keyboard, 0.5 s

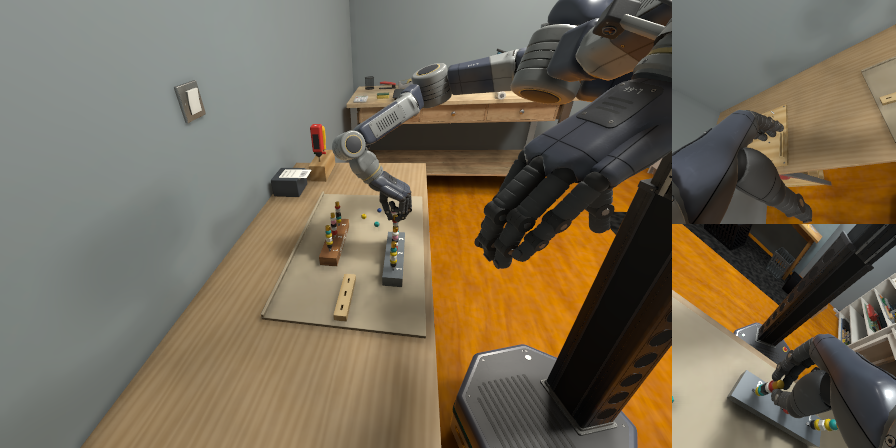R 124 481 758, 1 100 0, 98 -1 -18, 6, tips 14 34 125, 24 57 126, 6 54 126, -10 40 66, -21 39 60. L 188 195 260, 0 100 0, 99 0 15, 96, tips 15 12 123, 21 -106 124, 4 -106 125, -13 -107 122, -28 -104 102. Base. Camera 1402, -4 55 84, 100 8 0

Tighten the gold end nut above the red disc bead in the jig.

R> w3 i1 e59 x6 thumb 2 11 -3 index -1 -6 -2 middle 0 -3 -3 ring 0 0 -5 little 1 0 -4 L> w1
